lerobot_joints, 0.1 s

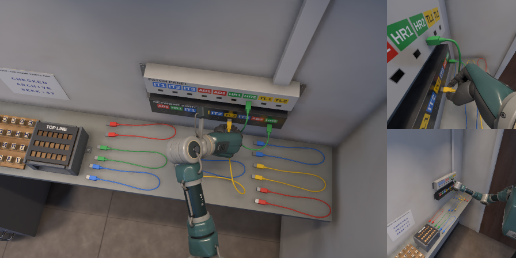R joints 39 29 -22 90 -10 -94 121, 678 -343 1060, 70 -4 -71, -12 -99 -6, 3, tips 12 31 124, 16 54 126, 7 45 63, -10 43 56, -22 42 51. Torso joints 791. Base. Camera 245 -295 2076, 38 5 -93, 14 -99 0
{"j1.pos": 38.9, "j2.pos": 29.1, "j3.pos": -22.4, "j4.pos": 90.2, "j5.pos": -9.7, "j6.pos": -93.8, "j7.pos": 121.4, "grip.pos": 3, "thumb_x.pos": 12.1, "thumb_y.pos": 31.4, "thumb_z.pos": 124.3, "index_x.pos": 16.1, "index_y.pos": 54.1, "index_z.pos": 126.3, "middle_x.pos": 6.5, "middle_y.pos": 45.3, "middle_z.pos": 62.8, "ring_x.pos": -9.9, "ring_y.pos": 43.1, "ring_z.pos": 56.3, "little_x.pos": -22.2, "little_y.pos": 42.0, "little_z.pos": 51.2, "t1.pos": 790.6, "forward.pos": 0.0, "left.pos": 0.0, "turn_left.pos": 0.0}

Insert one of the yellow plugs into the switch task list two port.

{"j1.pos": 36.5, "j2.pos": 28.9, "j3.pos": -21.9, "j4.pos": 91.3, "j5.pos": -12.4, "j6.pos": -89.4, "j7.pos": 125.9, "grip.pos": 0, "thumb_x.pos": 16.3, "thumb_y.pos": 50.7, "thumb_z.pos": 118.3, "index_x.pos": 20.0, "index_y.pos": 33.7, "index_z.pos": 118.2, "middle_x.pos": 6.5, "middle_y.pos": 45.3, "middle_z.pos": 62.7, "ring_x.pos": -10.0, "ring_y.pos": 43.2, "ring_z.pos": 56.2, "little_x.pos": -21.8, "little_y.pos": 42.0, "little_z.pos": 51.8, "t1.pos": 790.5, "forward.pos": 0.0, "left.pos": 0.1, "turn_left.pos": 0.0}
